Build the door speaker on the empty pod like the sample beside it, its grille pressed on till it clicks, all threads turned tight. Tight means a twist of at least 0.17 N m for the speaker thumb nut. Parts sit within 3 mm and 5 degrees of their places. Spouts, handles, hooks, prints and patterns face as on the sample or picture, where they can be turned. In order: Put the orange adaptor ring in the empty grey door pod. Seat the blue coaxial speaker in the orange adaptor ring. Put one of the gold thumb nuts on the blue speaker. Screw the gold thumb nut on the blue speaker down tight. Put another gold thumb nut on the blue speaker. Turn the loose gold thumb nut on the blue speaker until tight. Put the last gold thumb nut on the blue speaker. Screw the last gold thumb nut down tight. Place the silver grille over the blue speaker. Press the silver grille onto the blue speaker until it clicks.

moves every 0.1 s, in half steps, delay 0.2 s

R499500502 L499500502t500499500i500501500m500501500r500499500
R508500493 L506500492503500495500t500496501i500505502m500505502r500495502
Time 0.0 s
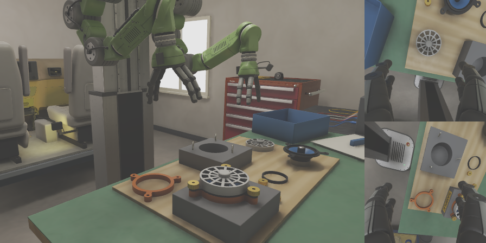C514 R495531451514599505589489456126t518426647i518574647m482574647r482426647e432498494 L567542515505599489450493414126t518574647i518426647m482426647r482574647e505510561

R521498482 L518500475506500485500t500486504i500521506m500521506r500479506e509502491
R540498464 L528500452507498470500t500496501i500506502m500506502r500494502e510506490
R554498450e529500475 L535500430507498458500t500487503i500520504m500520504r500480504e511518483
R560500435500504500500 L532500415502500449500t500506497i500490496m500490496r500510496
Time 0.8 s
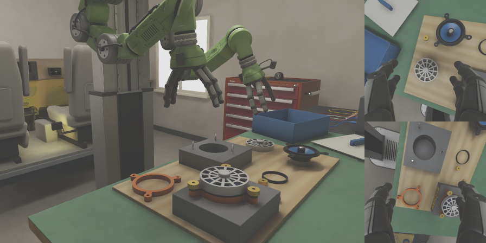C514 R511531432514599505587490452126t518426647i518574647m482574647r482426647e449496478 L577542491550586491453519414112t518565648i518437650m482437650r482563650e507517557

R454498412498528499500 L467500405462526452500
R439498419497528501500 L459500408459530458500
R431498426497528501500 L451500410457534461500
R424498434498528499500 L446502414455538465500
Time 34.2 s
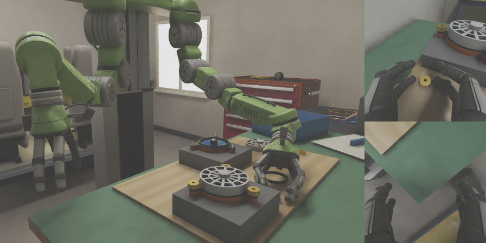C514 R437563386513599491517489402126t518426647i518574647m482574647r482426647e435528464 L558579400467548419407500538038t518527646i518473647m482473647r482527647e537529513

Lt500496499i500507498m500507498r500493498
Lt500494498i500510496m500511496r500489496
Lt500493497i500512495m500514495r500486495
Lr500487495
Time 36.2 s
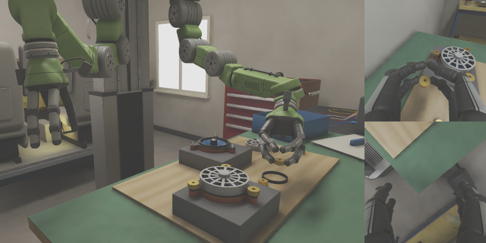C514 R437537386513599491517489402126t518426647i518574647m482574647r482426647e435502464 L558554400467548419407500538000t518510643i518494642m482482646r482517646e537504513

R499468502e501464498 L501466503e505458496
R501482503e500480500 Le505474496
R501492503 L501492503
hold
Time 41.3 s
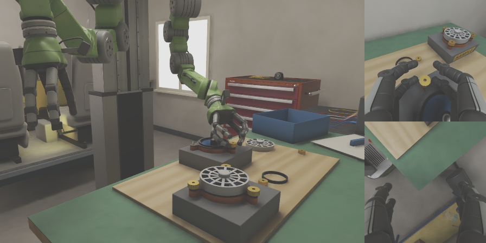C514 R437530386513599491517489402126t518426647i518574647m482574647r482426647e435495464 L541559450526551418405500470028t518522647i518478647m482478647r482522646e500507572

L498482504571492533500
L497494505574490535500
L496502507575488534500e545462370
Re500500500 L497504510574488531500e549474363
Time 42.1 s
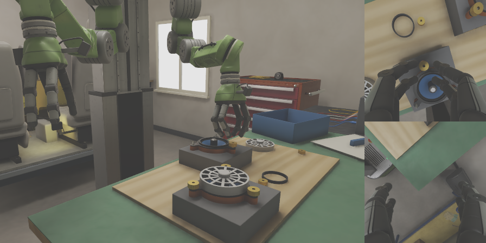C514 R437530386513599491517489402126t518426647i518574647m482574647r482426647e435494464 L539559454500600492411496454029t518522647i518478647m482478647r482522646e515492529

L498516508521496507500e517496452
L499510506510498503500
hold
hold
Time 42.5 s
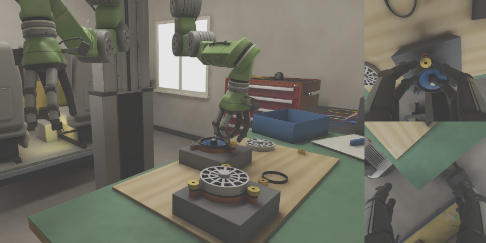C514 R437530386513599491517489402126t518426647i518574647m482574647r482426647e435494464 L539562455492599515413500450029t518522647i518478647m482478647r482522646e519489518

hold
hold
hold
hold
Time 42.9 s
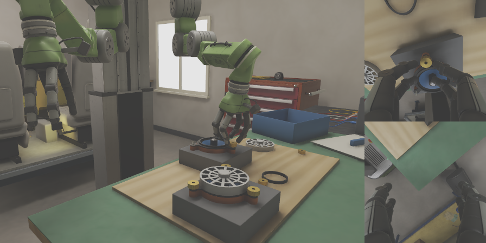C514 R437530386513599492517489402126t518426647i518574647m482574647r482426647e435494464 L539563455491598515413500450029t518522647i518478647m482478647r482522646e519489518

L499500502
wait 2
L501502503t500499500i500501500m500501500
L501506503t500495500i500505500m500505500r500496500
L501504503499500502500
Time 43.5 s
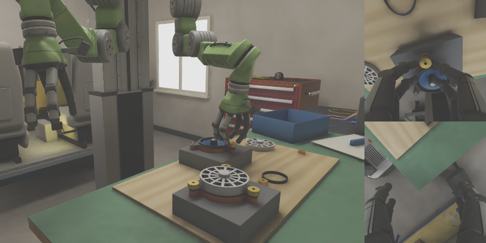C514 R437530386513599491517489402126t518426647i518574647m482574647r482426647e435494464 L539563455491598515413500450028t518522647i518478647m482478647r482522646e519490518

L501500503t500495500i500505500m500505500r500496500
Lt500499500i500505500m500505500r500496500
L501498503500502500500t500498499i500502499m500502499r500499500
L501500503500510500500t500494498i500507498m500506498r500495499
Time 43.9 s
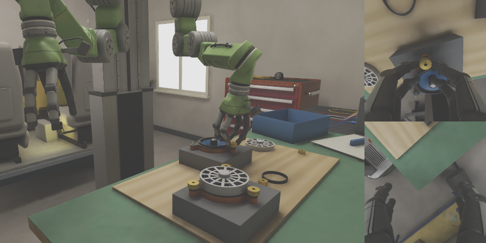C514 R437530386513599491517489402126t518426647i518574647m482574647r482426647e435494464 L539564455491598515413499450021t518519647i518482647m482483647r482518646e519490518

L503500504498526499500t500490497i500511496m500510496r500491497
L506498506498562499500t500489496i500514495m500511496r500489496
L512498507500596500500
L516498504500614500500t500489496i500515495m500505498r500495498
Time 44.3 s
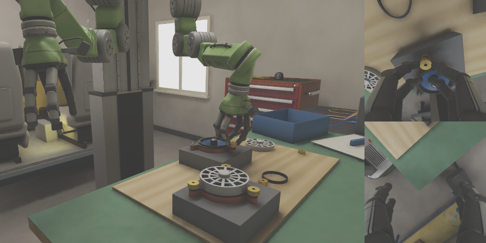C514 R437530386513599491517489402126t518426647i518574647m482574647r482426647e435494464 L540564455494599516405500470019t518518647i518483647m482492644r482510644e519491518

L515498501500618500500
L514498499500620500500
L512500495500620500500
L511500492500620500500
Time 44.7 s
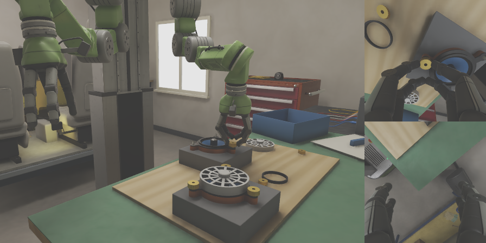C514 R437530386513599492517489402126t518426647i518574647m482574647r482426647e435494464 L543564455508598515413499549018t519517647i518483647m482494643r482508643e516496520

L509500491500620500500
L506498489500620500500
L502500488500620500500
L499500488500620500500
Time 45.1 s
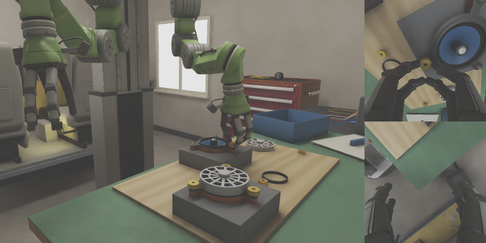C514 R437530386513599491517489402126t518426647i518574647m482574647r482426647e435494464 L545564452517598504479499598018t519517647i518483647m482494643r482508643e514502524

L497498489500620500500
L494498490500620500500
L491500491500620500500
L489500494500622500500
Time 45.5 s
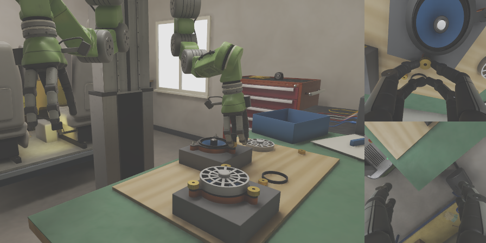C514 R437530386513599491517489402126t518426647i518574647m482574647r482426647e435494464 L544564449514599490560499580018t519517647i518482647m482494643r482508643e514507529

L488500498500622500500
L487500500500620500500
L487500502499618502500
L486498506500620500500
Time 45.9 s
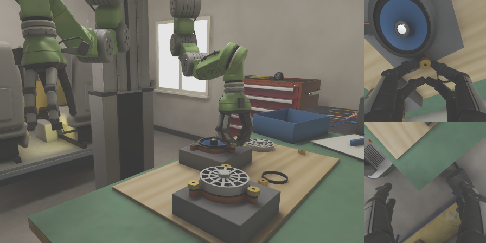C514 R437530386513599491517489402126t518426647i518574647m482574647r482426647e435494464 L541564447502599483600499508018t518517647i518482647m482494643r482508643e515509531

L486500509500620500500
L489500512500622500500
L490500515500620500500
L493500517500620500500
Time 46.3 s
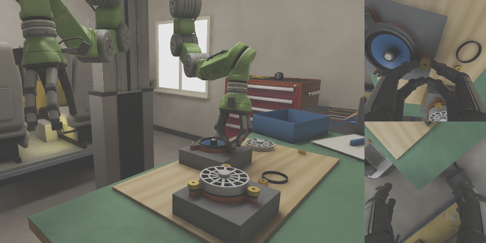C514 R437530386513599491517489402126t518426647i518574647m482574647r482426647e435494464 L538564448488599487572500430018t518517647i518482647m482494643r482508643e517509528

L496500516500614500500
L498498512500574500500
L501498507500528500500
Lt500490497i500516494
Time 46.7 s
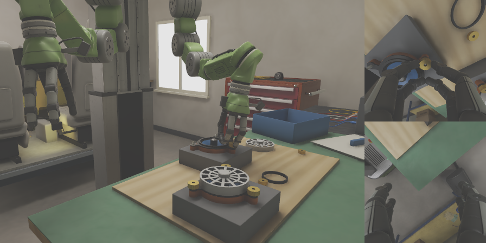C514 R437530386513599491517489402126t518426647i518574647m482574647r482426647e435494464 L537564451483599499507500400018t518517647i518482647m482494643r482508643e519508524

hold
L501498503500500500500t500493497i500512495m500502499r500498499
L501500503500506500500t500497499i500504499m500501500r500499500
L501500503500508500500t500500499i500499500m500499500r500501500
L499498502500498500500t500501500i500498500m500498500r500502500
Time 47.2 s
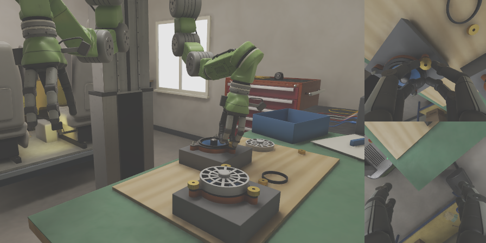C514 R437530386513599491517489402126t518426647i518574647m482574647r482426647e435494464 L537564451483599499505500400019t518518647i518483647m482494643r482508643e519508523

L499496502500478500500t500502500i500498500m500498500r500502500
L500496496500438500500t500502500i500498500m500497500r500503500
L503496490500402500500t500505500i500496500m500492501r500507501
L506494489500382500500t500503499m500489502r500509502
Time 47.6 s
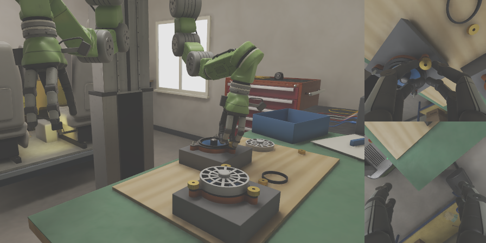C514 R437530386513599492517489402126t518426647i518574647m482574647r482426647e435494464 L537564451483599498513500401023t518520647i518480647m482493643r482510643e519508525

L509494491498378499500t500501500i500498500m500489503r500509503
L510496494498376499500m500492502r500507502
L514498496500376500500
L514498499500378500500m500497501
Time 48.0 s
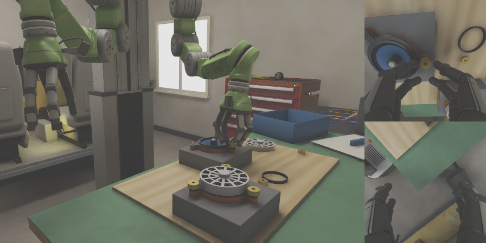C514 R437530386513599491517489402126t518426647i518574647m482574647r482426647e435494464 L539563448490599486582500442029t518523647i518477647m482482645r482518646e516508529

L515498501500378500500
L513498505498376499500r500501501
L513498509498376499500i500501499
L511500513500376500500
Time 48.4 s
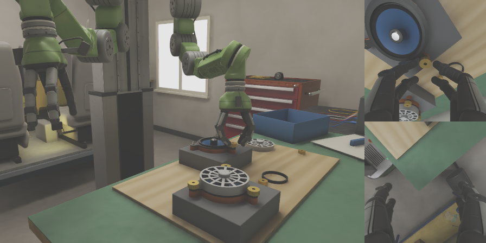C514 R437530386513599492517489402126t518426647i518574647m482574647r482426647e435494464 L542563447505599484597500526029t518522647i518477647m482478646r482521646e514507531

L510498515500376500500
L508498515500376500500
L505500516500376500500e503482474
L500498516500376500500
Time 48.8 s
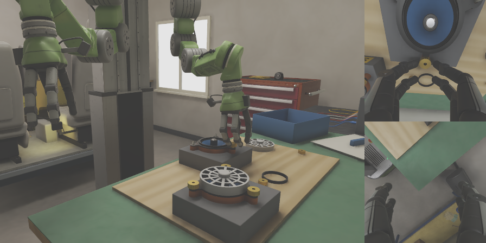C514 R437530386513599491517489402126t518426647i518574647m482574647r482426647e435494464 L545563450516598493542500591028t518522647i518478646m482478646r482522647e513503528

L498498517498376499500
L493498517498376499500
L491498516500376500500
L488498514500376500500
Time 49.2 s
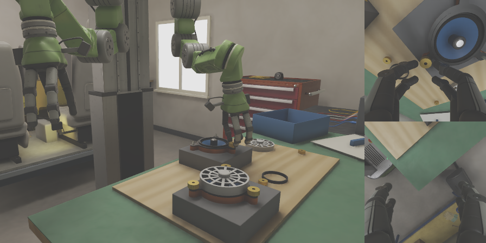C514 R437530386513599491517489402126t518426647i518574647m482574647r482426647e435494464 L545563453516598508457500590028t518522647i518478646m482478646r482522647e515498523

L487498511500376500500
L486498509500376500500e515482485
L486498504500376500500
L486500501500376500500
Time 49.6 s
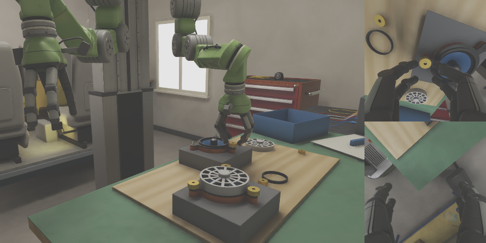C514 R437530386513599491517489402126t518426647i518574647m482574647r482426647e435494464 L541563456502598518401500514028t518522647i518478646m482478646r482522647e517491518

L486498497498384499500
L491498500500426500500
L496498503500470500500
L499498502
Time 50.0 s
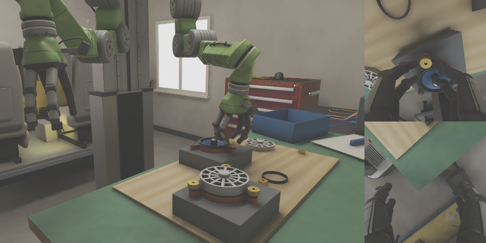C514 R437530386513599492517489402126t518426647i518574647m482574647r482426647e435495464 L539563455491598515416500446028t518522647i518478646m482478646r482522647e519487518

hold
Lt500496499i500502500m500502500r500496499
L499504502t500494499i500504500m500505500r500494499
L499506502498500499500t500494500r500494500
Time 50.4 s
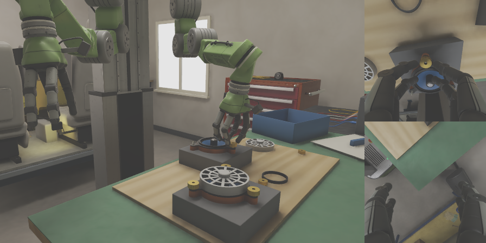C514 R437530386513599491517489402126t518426647i518574647m482574647r482426647e435495464 L538563455490598514419500441028t518522647i518478646m482478646r482522647e520487518

L499506502t500496500i500504500m500505500r500495500e499510502
Lt500499500i500502500m500502500r500499500e500508500
Lt500495498i500509497m500507497r500493497
L501498503500502500500t500491496i500515495m500512495r500488495
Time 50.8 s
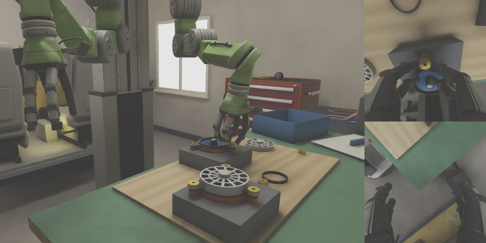C514 R437530386513599491517489402126t518426647i518574647m482574647r482426647e435495464 L538564455490599514419500441021t518517647i518481647m482483646r482516647e519489518

L503500504500510500500t500489495i500517493m500514494r500486494
L503498504500524500500t500488496i500517494m500511496r500489496
L506498506500560500500t500488496
L511498506500596500500
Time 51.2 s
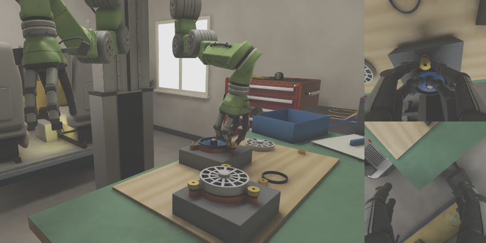C514 R437530386513599491517489402126t518426647i518574647m482574647r482426647e435495464 L539564455491599514417500445018t518517646i518482646m482493642r482506642e519489518

L515498506500616500500i500517494
L515500501500618500500
L514500499500620500500
L514500496500620500500
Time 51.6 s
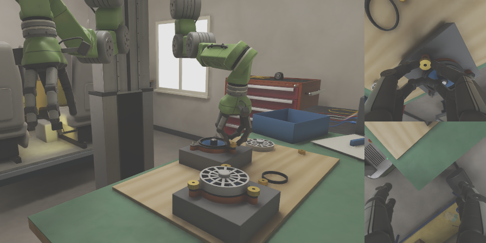C514 R437530386513599491517489402126t518426647i518574647m482574647r482426647e435495464 L541564455501599517400500509018t518517647i518483646m482494643r482506643e517493518

L513500493500620500500
L509500491500620500500
L507500488500620500500
L504500488500620500500
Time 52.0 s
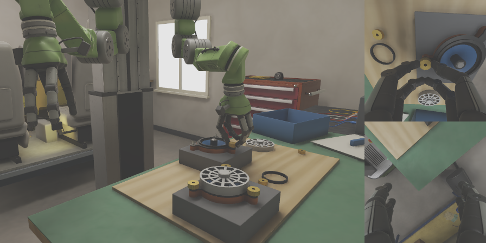C514 R437530386513599491517489402126t518426647i518574647m482574647r482426647e435495464 L544564454514598510441500581018t518517647i518483646m482494643r482506643e515499522

L500500487500620500500
L498500487500618500500
L495500488500620500500
L492500489500620500500
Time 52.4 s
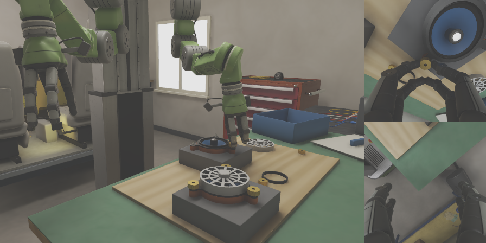C514 R437530386513599491517489402126t518426647i518574647m482574647r482426647e435495464 L545564451517599497521499598018t518517647i518483646m482494643r482506643e513504527

L489500492500620500500
L488500493499620502500
L486500497499620502500
L485500499500620500500
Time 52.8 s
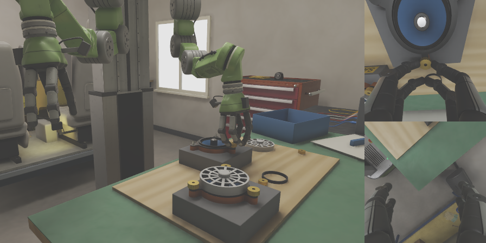C514 R437530386513599491517489402126t518426647i518574647m482574647r482426647e435495464 L543564448509599486587499549018t518517647i518483646m482494643r482506643e514508530

L485500503498620499500
L486500506500622500500
L486500509500620500500
L487500511500620500500
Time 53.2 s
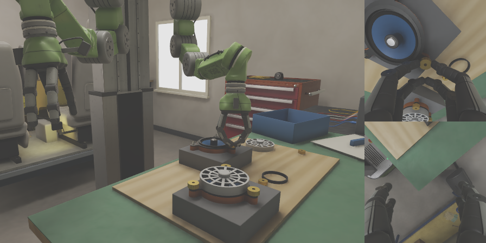C514 R437530386513599491517489402126t518426647i518574647m482574647r482426647e435495464 L539564448495599484594500467018t519517647i518483646m482494643r482506643e516509529

L490500515499620502500
L492500514499612502500
L496500512500572500500
L497500505500528500500
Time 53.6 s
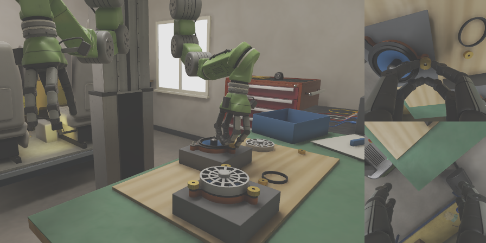C514 R437530386513599491517489402126t518426647i518574647m482574647r482426647e435495464 L537564450483598495529500404018t519517647i518483646m482494643r482506643e519508525

L498500504
L498500504500500500500
L499500502500500500500t500490496i500512496m500504498r500496498
L498500504500506500500t500497499i500504499m500501500r500499500
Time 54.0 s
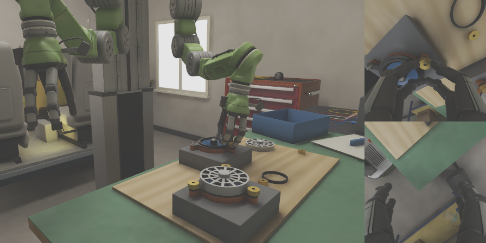C514 R437530386513599491517489402126t518426647i518574647m482574647r482426647e435495464 L537564451483599497516500401018t519517647i518483646m482494643r482506643e519508524

L498500504500508500500t500501500i500499500m500499500r500501500
L498498504500498500500t500502500i500499500m500499500r500501500
L499498502500478500500t500502500i500498500m500498500r500502500
L502496496500438500500t500502500i500498500m500498500r500503500
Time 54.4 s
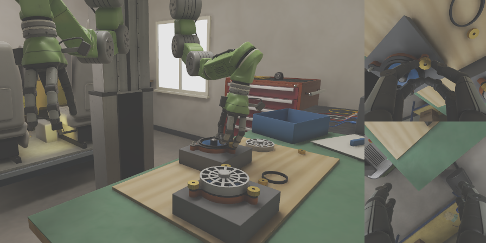C514 R437530386513599491517489402126t518426647i518574647m482574647r482426647e435495464 L537564451483599498514500401022t519518647i518481647m482492643r482507643e519508524

L506496492500402500500t500504500i500496500m500492501r500508501
L509494491500382500500i500497500m500490502r500511502
L511494492500378500500i500499500m500490503r500510503
L512496495500376500500m500492502r500508502
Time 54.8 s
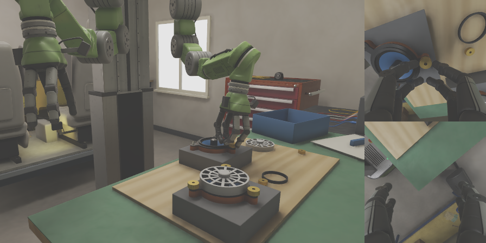C514 R437530386513599491517489402126t518426647i518574647m482574647r482426647e435495464 L538564449487599489567500426028t519522647i518478647m482486644r482513644e517508527

L514498496498376499500t500499500
L515498501498378499500m500497501r500503501
L516498504500378500500
L514498508500378500500
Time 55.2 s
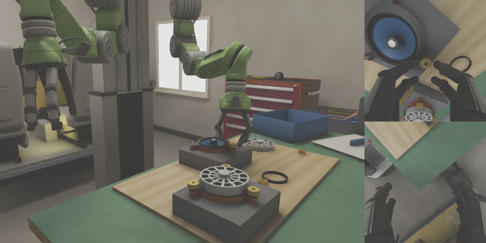C514 R437530386513599492517489402126t518426647i518574647m482574647r482426647e435495464 L541563447501599483600500504028t519522647i518478647m482479646r482521646e515507531

L513500509500376500500
L511500513500376500500
L508498515500378500500
L505498516500378500500
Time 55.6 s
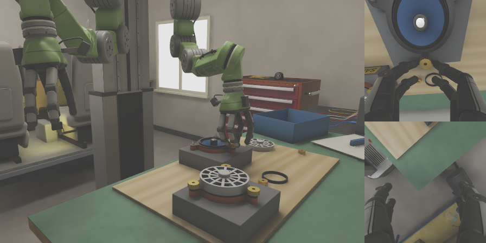C514 R437530386513599491517489402126t518426647i518574647m482574647r482426647e435495464 L544563449513599490561500579028t519522647i518478647m482478647r482522647e514504529

L502498517498376499500
L498498517500376500500
L495498518500376500500e507474470
L494498515500376500500e511476472
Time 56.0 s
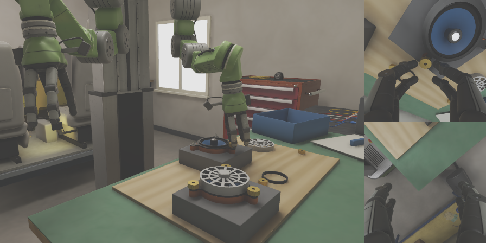C514 R437530386513599491517489402126t518426647i518574647m482574647r482426647e435495464 L545563452517599504479500598028t519522647i518478647m482478647r482522647e514498525

L492500514500376500500
L487498511500376500500e512478477
L485498510500376500500e513492484
L485498508500378500500e513496489
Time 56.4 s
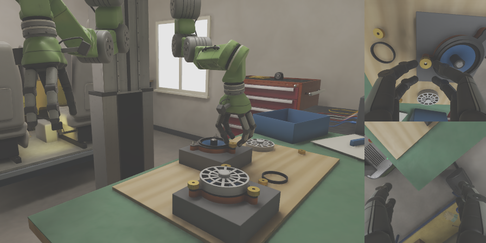C514 R437530386513599491517489402126t518426647i518574647m482574647r482426647e435495464 L542563455506598516407500536028t519522647i518478647m482478647r482522647e516493519

L485498503500378500500e513496493
L485498499500378500500e513494498
L488500498500384500500e509502505
L492498498500424500500
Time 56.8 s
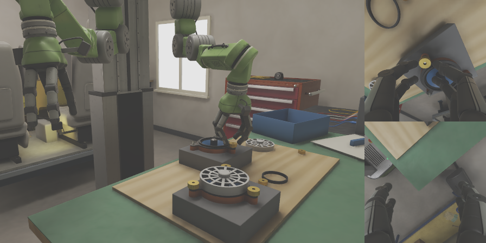C514 R437530386513599492517489402126t518426647i518574647m482574647r482426647e435495464 L539563455493598516407500462028t519522647i518478647m482478647r482522647e519493518

hold
L499498502
hold
hold
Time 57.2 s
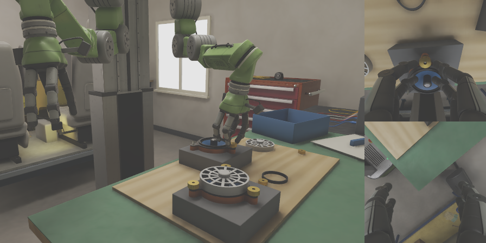C514 R437530386513599491517489402126t518426647i518574647m482574647r482426647e435495464 L538563455488598513425500434028t519522647i518478647m482478647r482522647e519493519

hold
L501502503t500494500i500506500m500505500r500495500
L501504503498500499500
L501504503t500494500m500505500r500495500
Lt500498499i500502499m500501499r500499499
L501500503t500494498i500508497m500506498r500494498
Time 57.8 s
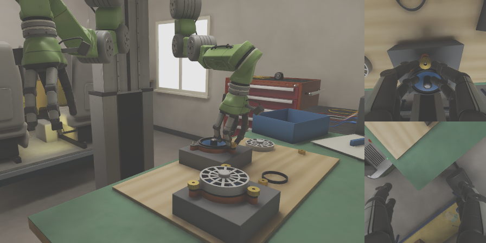C514 R437530386513599491517489402126t518426647i518574647m482574647r482426647e435495464 L538564455489599512425500434021t519518647i518481647m482482647r482518647e519493519

Lt500490496i500515494m500512495r500488495
L503500504500510500500t500487495i500518493m500515494r500485494
L504500505500524500500t500488495
L508498506500560500500t500487495i500518494r500493498
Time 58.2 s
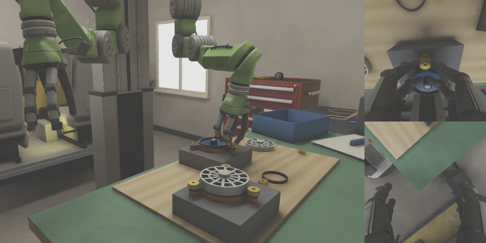C514 R437530386513599491517489402126t518426647i518574647m482574647r482426647e435495464 L538564455489599513423500436018t519517647i518482646m482492643r482508643e519494519

L511498508500596500500
L515500506500616500500
Re501498498 L514500503500620500500e487532502
L514500499498620499500
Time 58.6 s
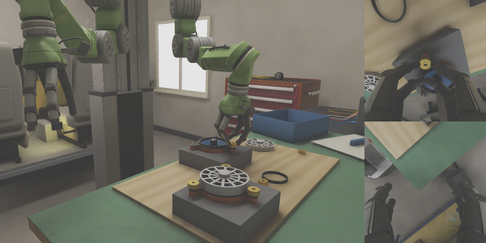C514 R437530386513599491517489402126t518426647i518574647m482574647r482426647e435495464 L540564456498599517401500489018t519517647i518483647m482494642r482506643e518496518

L514500496498618499500
L513500493500618500500
L511500492500618500500
L507500490500620500500
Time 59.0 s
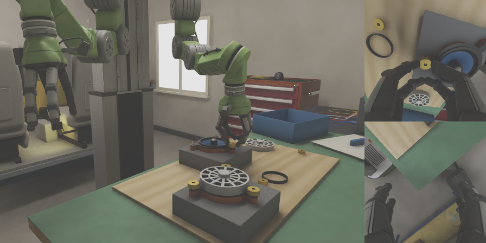C514 R437530386513599491517489402126t518426647i518574647m482574647r482426647e435494464 L544564455511599512426500567018t519517647i518483647m482494642r482506643e516503521

L504500488500620500500
L502500488500620500500
L498500487500620500500
L495500488498620499500
